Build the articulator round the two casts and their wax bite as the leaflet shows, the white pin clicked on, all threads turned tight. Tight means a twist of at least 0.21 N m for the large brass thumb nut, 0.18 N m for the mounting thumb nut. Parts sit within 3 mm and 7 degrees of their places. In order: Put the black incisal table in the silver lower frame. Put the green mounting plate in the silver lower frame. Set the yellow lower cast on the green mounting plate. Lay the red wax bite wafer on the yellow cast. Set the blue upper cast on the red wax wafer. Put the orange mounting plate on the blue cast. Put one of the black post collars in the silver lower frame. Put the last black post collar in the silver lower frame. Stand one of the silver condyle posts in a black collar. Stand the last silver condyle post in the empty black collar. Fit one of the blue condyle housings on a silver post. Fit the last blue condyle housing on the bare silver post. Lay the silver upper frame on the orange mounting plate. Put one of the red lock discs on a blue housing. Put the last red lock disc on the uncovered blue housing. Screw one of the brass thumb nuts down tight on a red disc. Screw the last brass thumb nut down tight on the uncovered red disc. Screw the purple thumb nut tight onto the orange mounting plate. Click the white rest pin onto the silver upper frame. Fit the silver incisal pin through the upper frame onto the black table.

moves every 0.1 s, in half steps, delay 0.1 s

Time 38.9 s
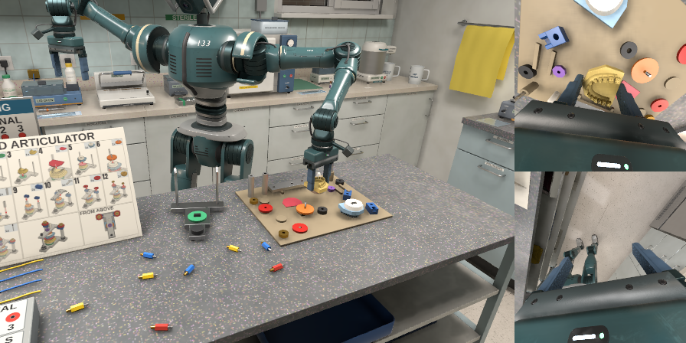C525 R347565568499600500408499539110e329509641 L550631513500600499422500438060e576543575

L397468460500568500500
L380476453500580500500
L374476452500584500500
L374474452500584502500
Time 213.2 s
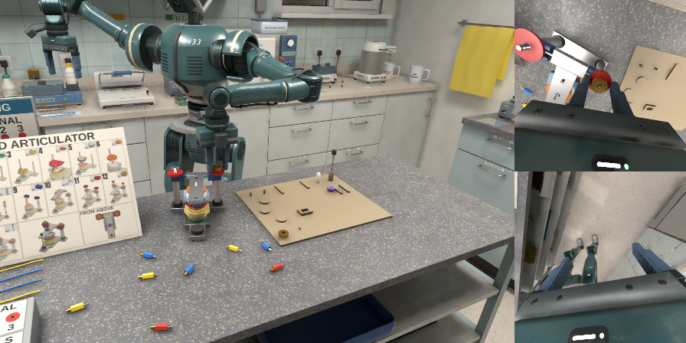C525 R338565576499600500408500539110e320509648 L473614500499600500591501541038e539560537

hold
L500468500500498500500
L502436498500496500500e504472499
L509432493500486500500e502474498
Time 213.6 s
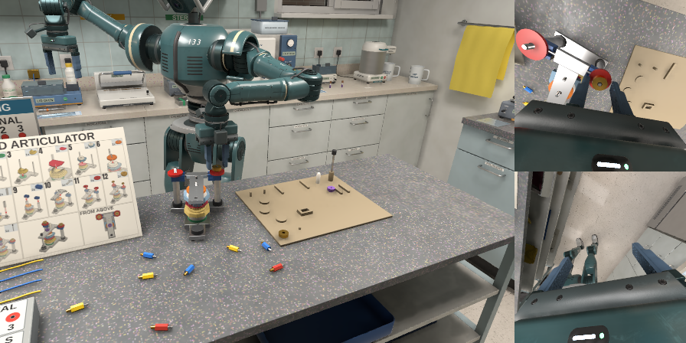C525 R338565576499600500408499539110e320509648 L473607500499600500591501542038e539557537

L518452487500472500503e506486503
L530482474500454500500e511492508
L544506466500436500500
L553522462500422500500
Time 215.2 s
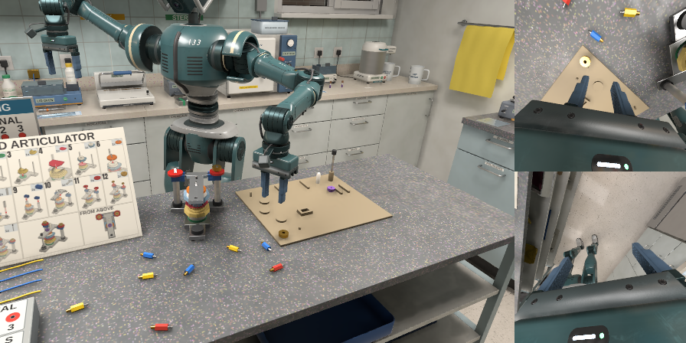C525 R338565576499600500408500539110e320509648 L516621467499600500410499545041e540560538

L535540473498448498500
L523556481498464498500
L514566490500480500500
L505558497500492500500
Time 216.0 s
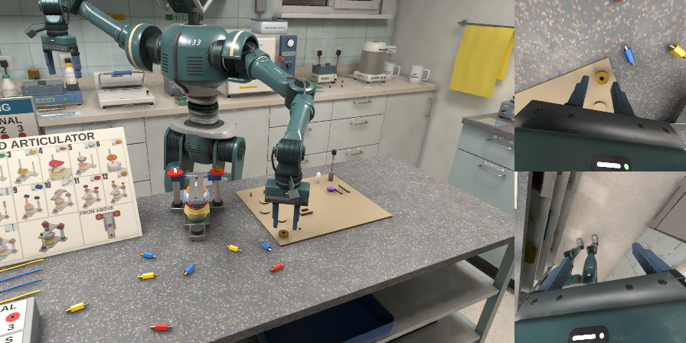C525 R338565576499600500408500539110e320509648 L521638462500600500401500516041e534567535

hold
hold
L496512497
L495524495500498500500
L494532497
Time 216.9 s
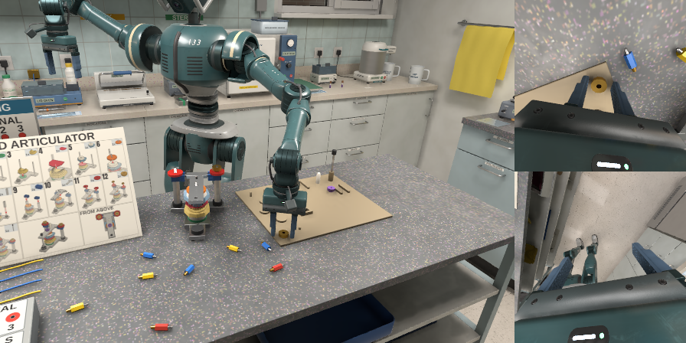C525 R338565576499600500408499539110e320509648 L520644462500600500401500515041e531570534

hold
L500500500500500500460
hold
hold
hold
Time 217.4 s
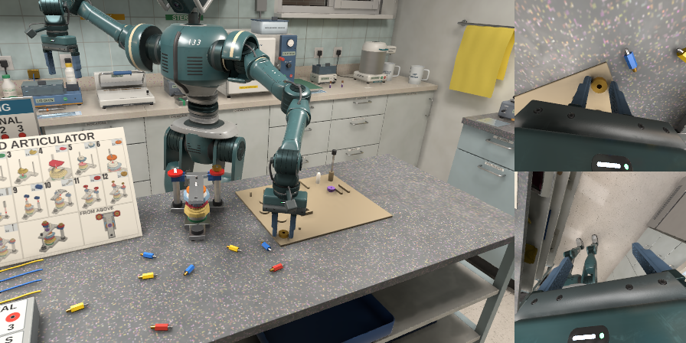C525 R338565576499600500408499539110e320509648 L520644462500600500401500515029e531570534

hold
hold
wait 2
L498464500
L493430503500496500500e525462506
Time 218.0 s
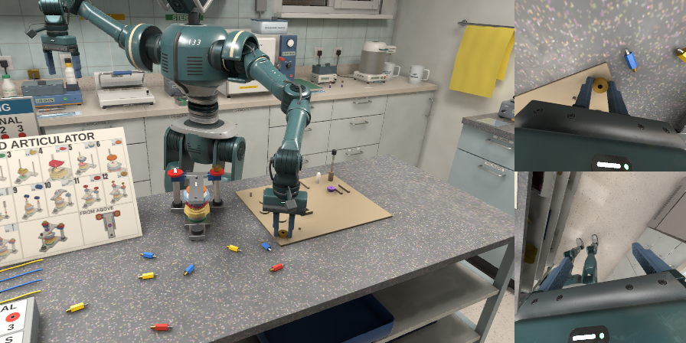C525 R338565576499600500408499539110e320509648 L520644462500600500401500515026e531570534

L476416508500486500500
L456426520500474500500
L429436529500458500500
L407442540500446500500
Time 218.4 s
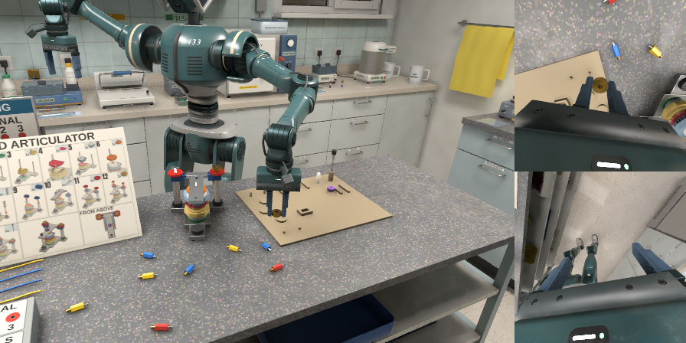C525 R338565576499600500408499539110e320509648 L514627464500600499400500502026e537563536

L394446546502438500500
L389444547502436500500
L387446547500436500500
L390446546500434500500
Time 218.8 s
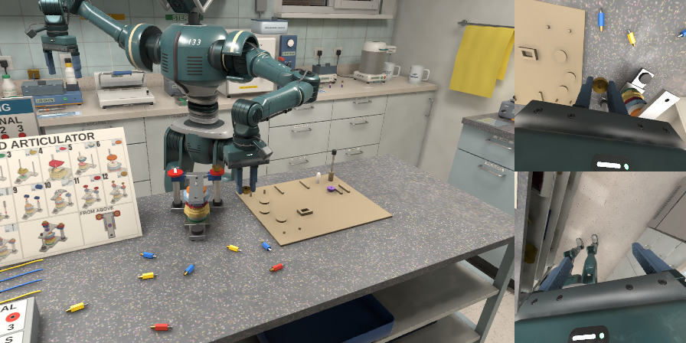C525 R338565576499600500408499539110e320509648 L492615474500600500409500459026e537560536

L387446547502434502500
L388446545502434502500
L390446546500434500500
L394446544500436500500
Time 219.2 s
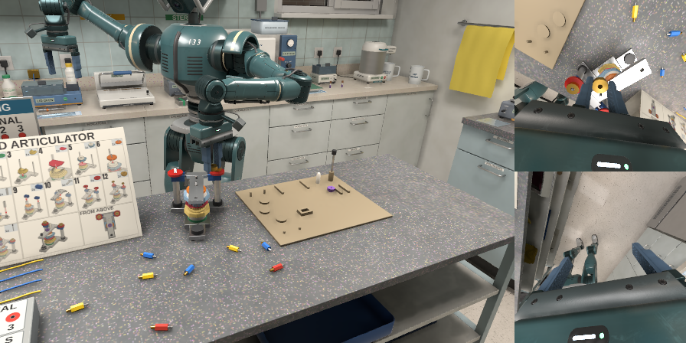C525 R338565576499600500408499539110e320509648 L469604484500600500438500421026e530559531

L402452543500442502500e442486471
L413462537500450502500
L429480529500458500500
L446504522500466500500
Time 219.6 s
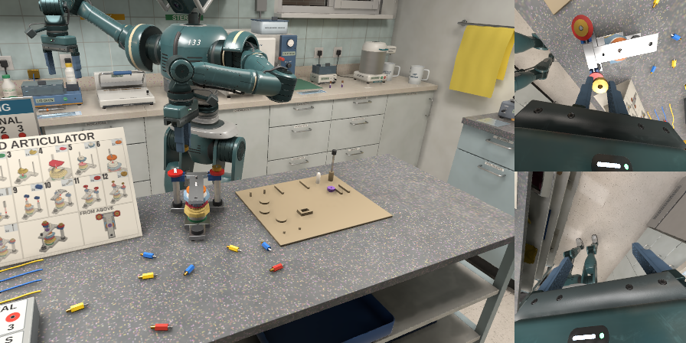C525 R338565576499600500408499539110e320509648 L449595493499600499474499403026e518557524

L467534515500478500500
L485556508500490502500
L495554503
L500540500
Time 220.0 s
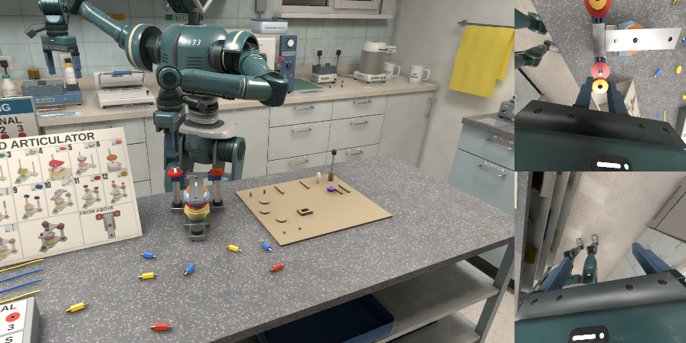C525 R338565576499600500408499539110e320509648 L443602496499600499487499401026e513560523

L500522500
hold
hold
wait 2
L502502500
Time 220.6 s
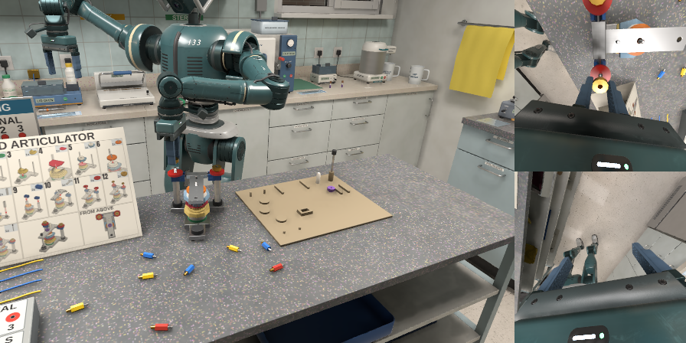C525 R338565576499600500408500539110e320509648 L443606496499600499487499401026e513562524

L502506500502500498500
L502508500
L502508500
L502510498
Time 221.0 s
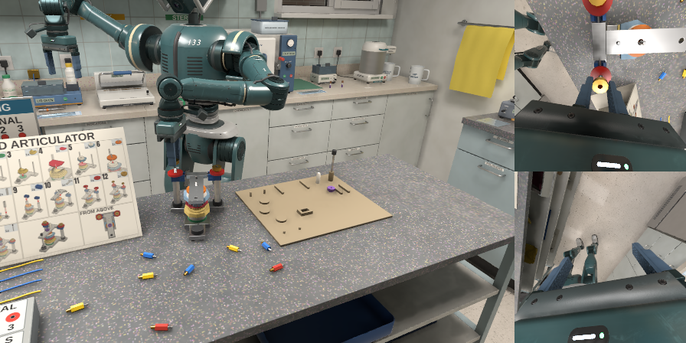C525 R338565576499600500408500539110e320509648 L443608496500600500487500401026e513563524

L502510498
L500510500
L500510500
L500510500
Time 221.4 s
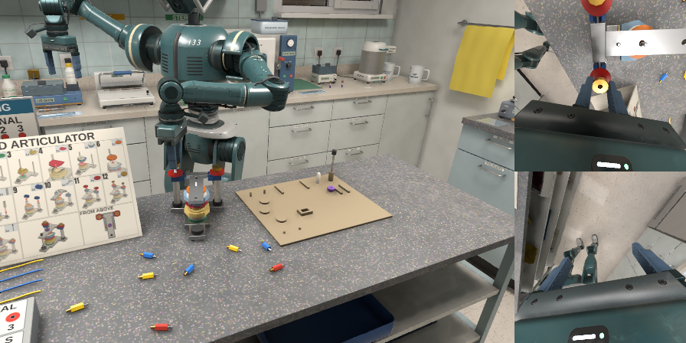C525 R338565576499600500408500539110e320509648 L443610496500600500487500401026e513563524

L500510500
L500510500
L500510500
hold
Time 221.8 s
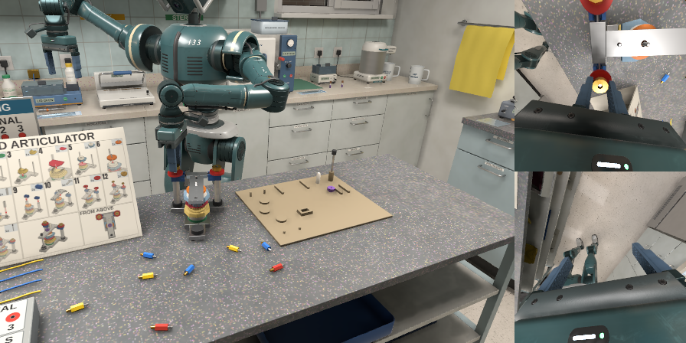C525 R338565576499600500408500539110e320509648 L443612496499600500487500401026e513565524

L502504500
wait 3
L500502500502546500505
L500502500502594500500
L500502500500614500500
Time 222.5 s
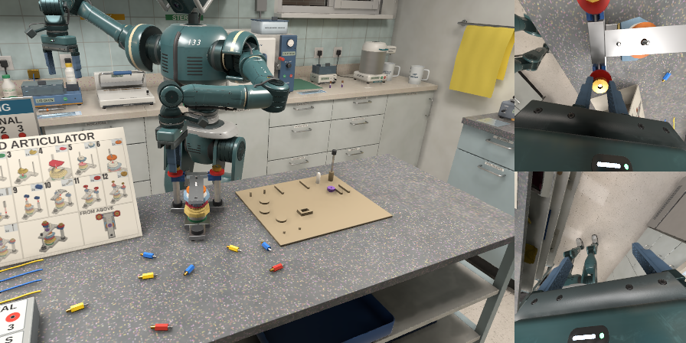C525 R338565576499600500408500539110e320509648 L443612496499600500476500403026e513564524

L502502500500616500500
L502502500500616500500
L502502500502614500500
L502502500502616500500
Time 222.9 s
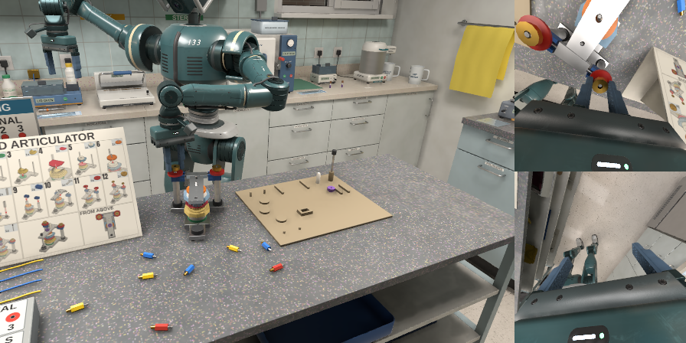C525 R337565576499600500408500539110e320509648 L443612496500600500411500454027e513563524

L502502502500616500500
L502502502500616500500e502486498
L502502502500616500500
L502502502502616500500
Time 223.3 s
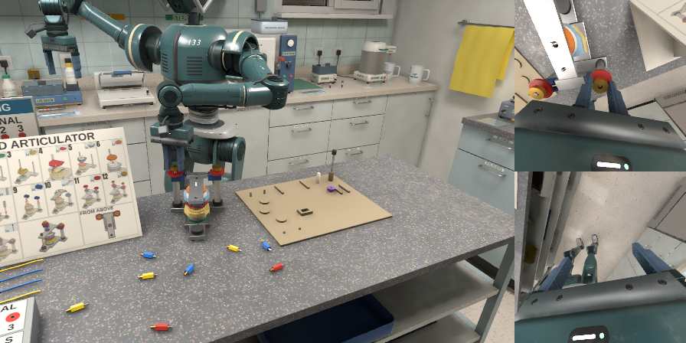C525 R338565576499600500408500539110e320509648 L443612496500600500406500535027e513561523

L502502502502614500500
L502502500502614500500
L502502500502616500500
L502502500502616500500
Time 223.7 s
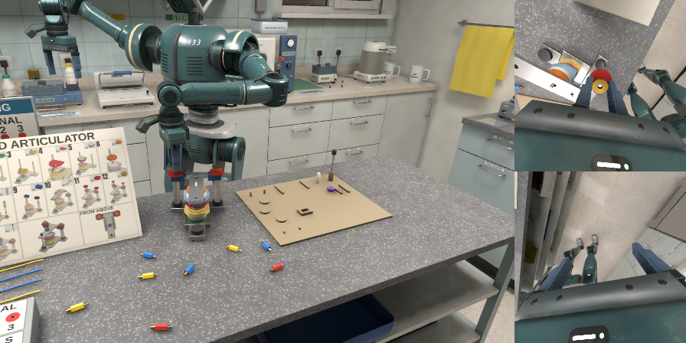C525 R338565576499600500408500539110e320509648 L443612496500600499464501593027e513560523

L502502500502616500500
L502502500502616500500
L502502500500616500500
L502502500500616500500
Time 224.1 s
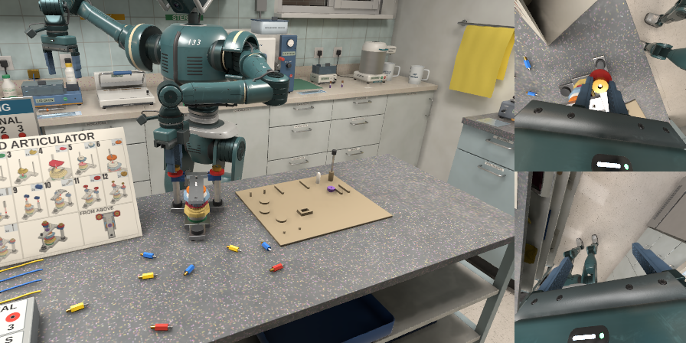C525 R338565576499600500408500539110e320509648 L443612496500600499546501589026e514559523

L502502500502616500500
L502502500502614500500
L502502500500616500500
L502502500500616500500
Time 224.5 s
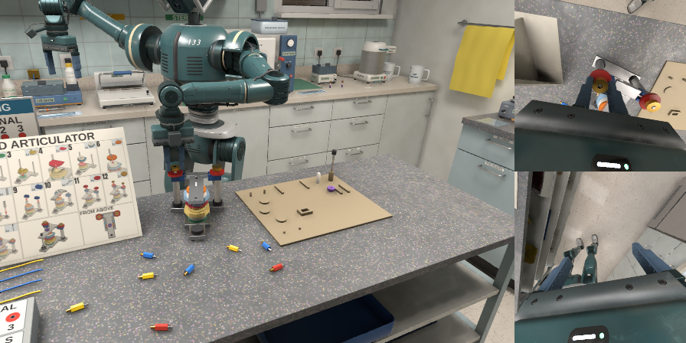C525 R338565576499600500408500539110e320509648 L443612496499600499599501515026e514559523

L502502500502616500500
L502502500502614500500e498488498
L502502500500608500500
L502502500500568500500
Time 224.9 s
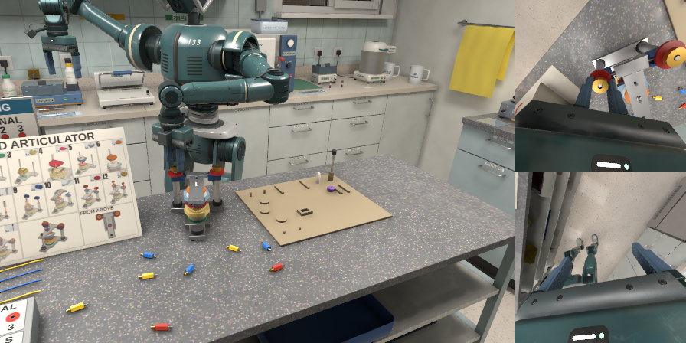C525 R338565576499600500408500539110e320509648 L443612496499600500577501436026e514557523

L502502500500526500510
hold
hold
L498498500
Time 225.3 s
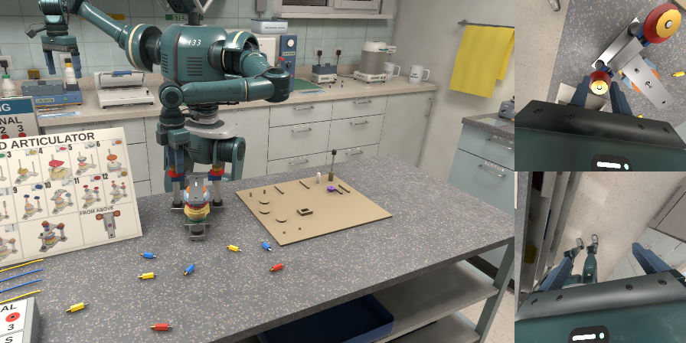C525 R338565576499600500408499539110e320509648 L443613496499600500562500422036e514557523

L498498500500492500500
L498498500500454500500
L500498500500410498500
L500498500500388498500
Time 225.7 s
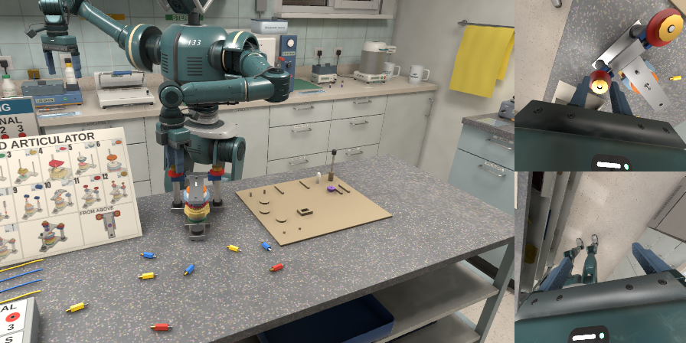C525 R338565576499600500408499539110e320509648 L443612496499600500572500431036e514557523

L500500500500384500500
L500500500500386500500
L500500500500386498500
L500500500500384498500
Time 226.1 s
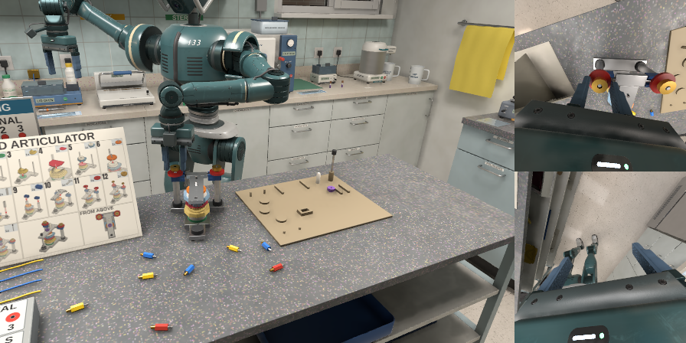C525 R338565576499600500408499539110e320509648 L443612496499600500600501506036e514558523

L500500500498384500500
L500500500498384500500
L500500500500384500500
L500500500500384500500
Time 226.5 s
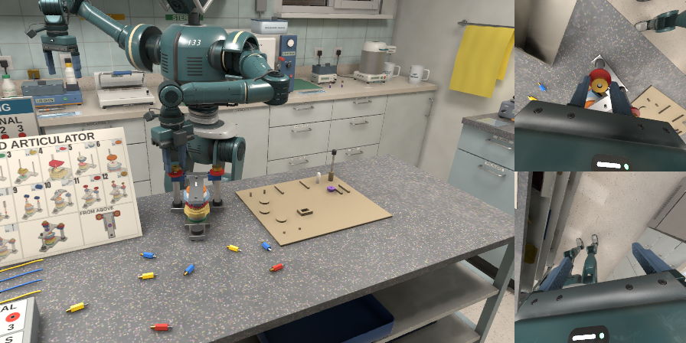C525 R338565576499600500408499539110e320509648 L443612496500600500562501579036e514559523

L500500500500384498500e498498500
L500500500500384498500
L500500500498384500500
L500502500498384500500
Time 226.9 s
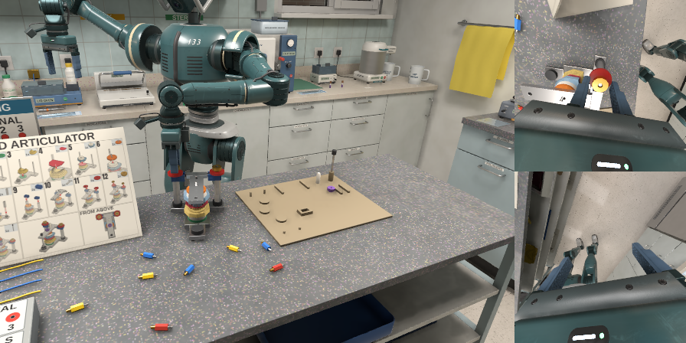C525 R338565576499600500408500539110e320509648 L443612496500600500482500598036e514560523

L500500500500386500500
L500500500500386500500
L500500500500384498500
L500500500500384498500
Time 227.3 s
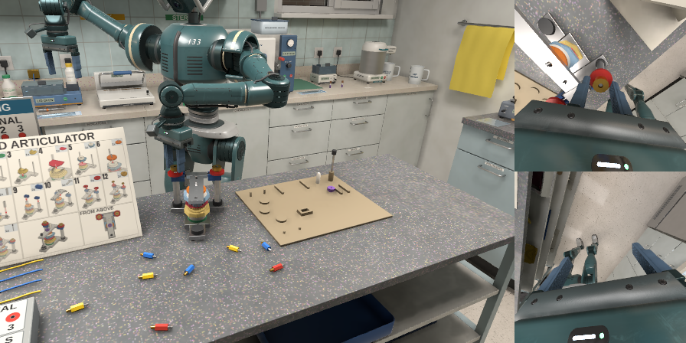C525 R338565576499600500408500539110e320509648 L443612496499600500415500552036e514561524

L500500500500384500500
L500500500500384500500e502500500
L500500500500384498500
L500500500498384498500
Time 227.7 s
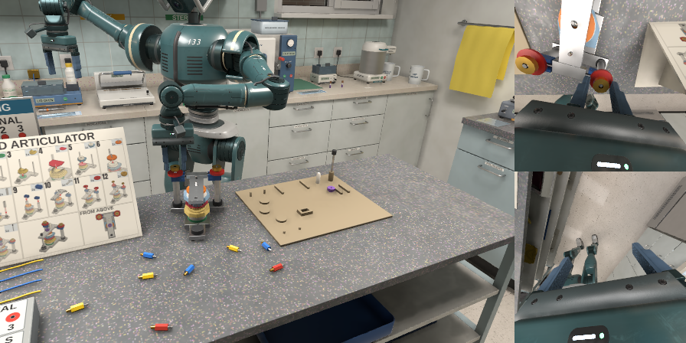C525 R338565576499600500408500539110e320509648 L443612496499600500404499471036e514562524

L500502500498384498500
L500500500500384500500
L498498500500392500500
L500500500500432500500
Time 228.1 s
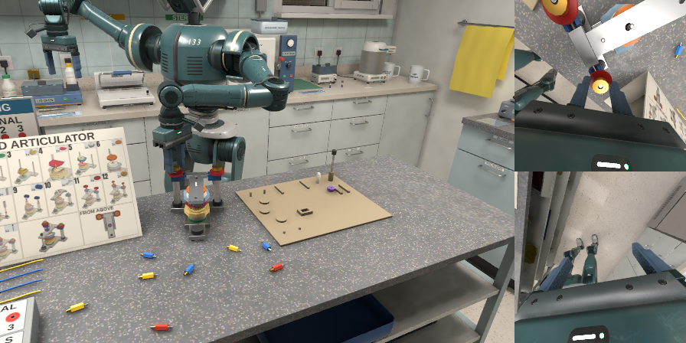C525 R338565576499600500408500539110e320509648 L443612496500600500459500409036e513564524

L500500500500474500500
hold
L500500500500500500500
hold
L500500500500500500485
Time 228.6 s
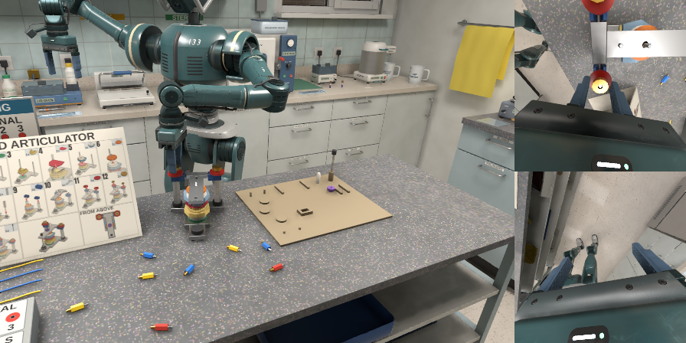C525 R338565576499600500408499539110e320509648 L443612496499600500489500401036e513564524

hold
hold
hold
L500500500500508500500
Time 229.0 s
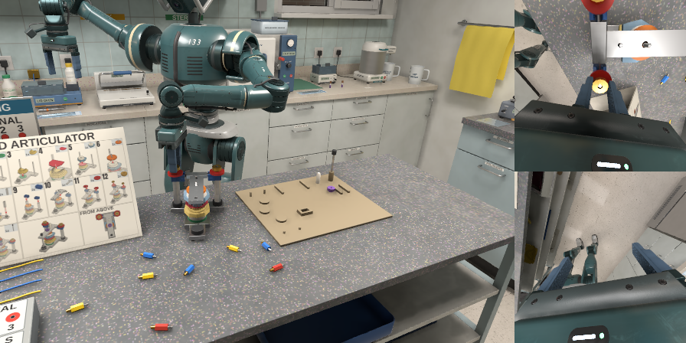C525 R338565576499600500408499539110e320509648 L443612496499600500489500401026e513564524

L500502500500546500500
L500502500500590500500
L500502500500612500500
L500502502502614500500
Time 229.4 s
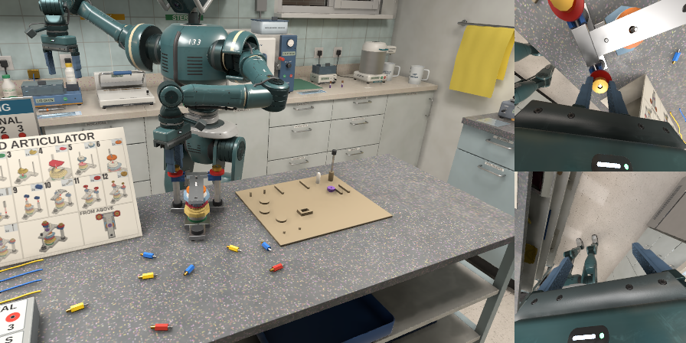C525 R338565576499600500408500539110e320509648 L443612496500600500448500415026e513564524

L500502502502616500500
L500502502500616500500
L502502502500616502500
L502502502502618502500
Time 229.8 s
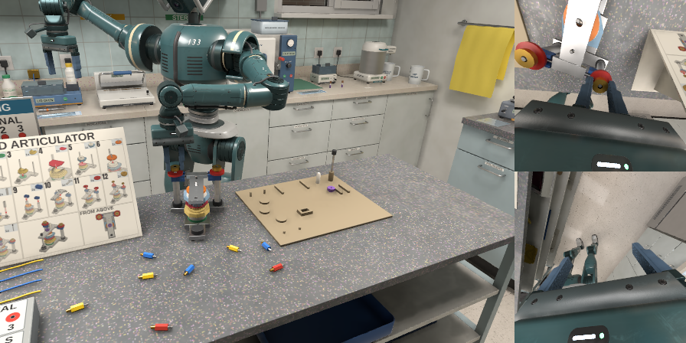C525 R338565576499600500408500539110e320509648 L443612496500600499402500482026e513563524

L502502500502616500500e500488498
L502502500500616500500
L502502500500616500500
L502502500500616500500
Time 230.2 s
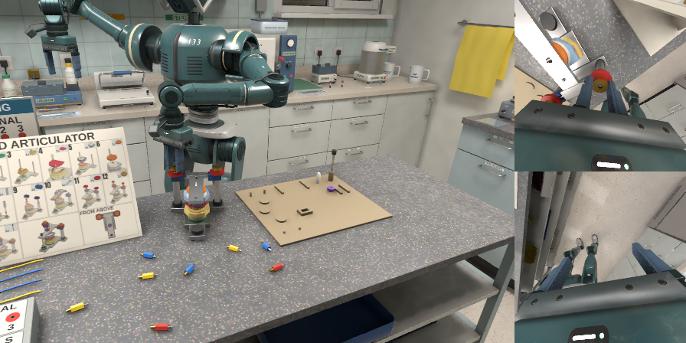C525 R338565576499600500408500539110e320509648 L443612496499600500421500562025e514561524

L502502500500616500500
L502502500500616500500
L502502500502616500500
L502502500502614500500
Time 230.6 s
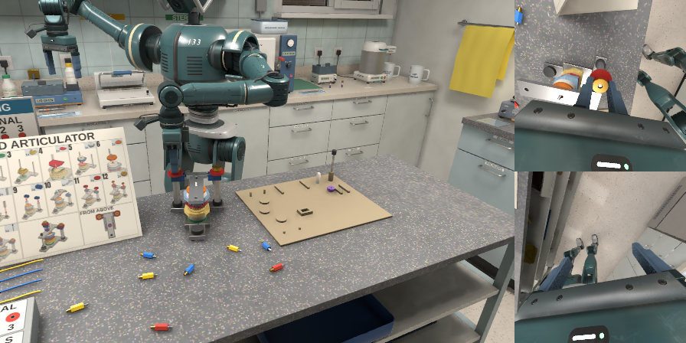C525 R338565576499600500408500539110e320509648 L443612496499600500495500600025e514560523

L502502500500614500500
L502502500500616500500
L502502500502616500500
L502502500502616500500
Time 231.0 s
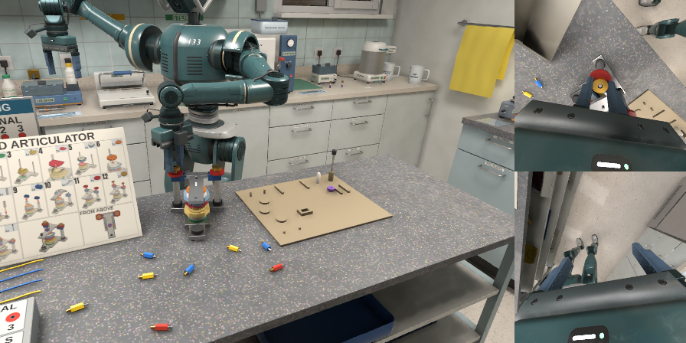C525 R338565576499600500408500539110e320509648 L443612496500600499571501571025e514559523

L502502500502616500500
L502502500500616500500
L502502500500616500500e498488498
L502502500502616500500
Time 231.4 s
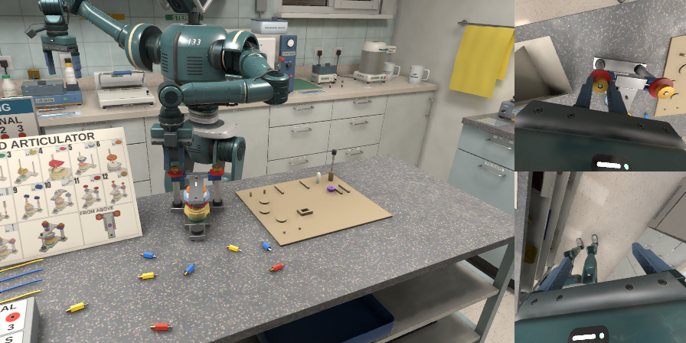C525 R338565576499600500408500539110e320509648 L443612496500600499600500493025e514559523

L502502500502614500500
L502502500500608500500
L502502500500570500500
L502502500500526500511
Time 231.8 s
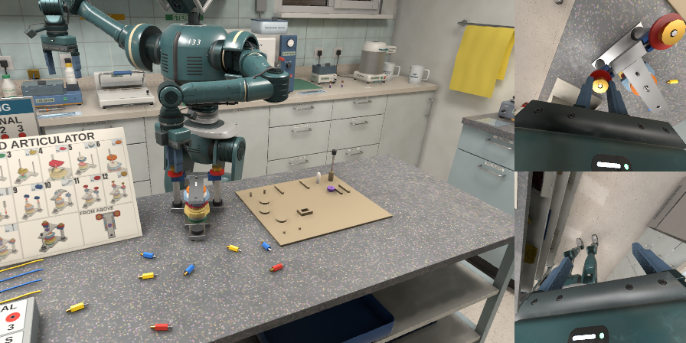C525 R337565576499600500408500539110e320509648 L443612496500600499566500425025e514557523

L502502500500504500500
hold
hold
L498500500500492500500
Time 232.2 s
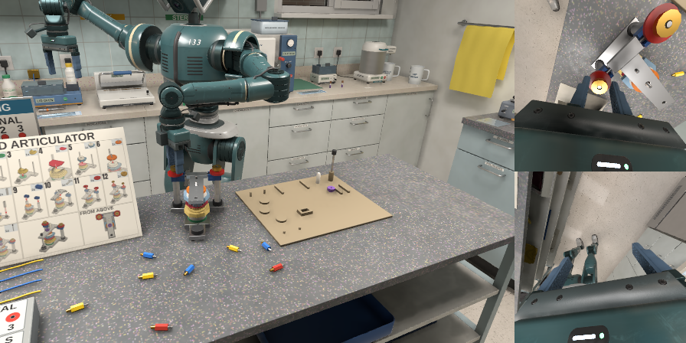C525 R338565576499600500408499539110e320509648 L443613496500600500562500422036e514557523

L498498500500454500500
L500498500500410500500
L500498500500388500500
L500500500500384500500
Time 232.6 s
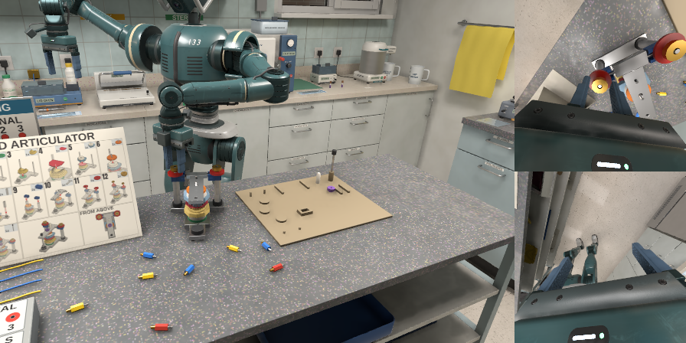C525 R338565576499600500408499539110e320509648 L443613496500600500589500455036e514557523

L500500500500384498500
L500500500500384498500
L500500500500384500500
L500500500498386500500e502498500
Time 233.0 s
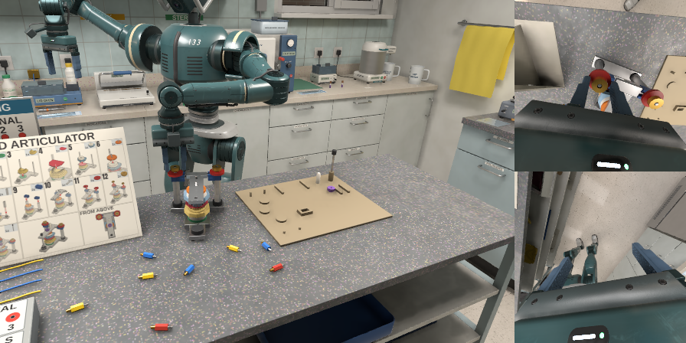C525 R338565576499600500408499539110e320509648 L443612496500600500593500537036e514559523

L500500500500384500500
L500500500500384500500
L500500500500384500500
L500500500500386498500
